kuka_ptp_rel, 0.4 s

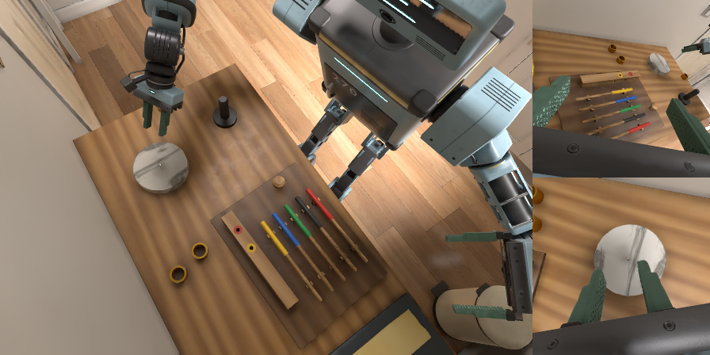R joints -21 130 38 106 -82 39 30, 583 -288 189, 51 20 -84, 32 -95 -3, 37. L joints 34 64 44 118 -67 87 2, 389 404 360, 62 -66 -42, -61 -75 26, 110. Torso joints 433. Base. Camera 692 192 925, -29 -24 -93, -73 68 5

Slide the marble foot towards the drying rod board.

R: PTP_REL {A1 -13.98, A2 6.90, A3 5.70, A4 -10.46, A5 1.29, A6 -1.72, A7 -5.87}
R: GRIP(30.5)
L: PTP_REL {A1 0.14, A2 0.14, A3 0.12, A4 0.04, A5 0.13, A6 0.02, A7 0.14}
SET_torso({t1 -0.8})
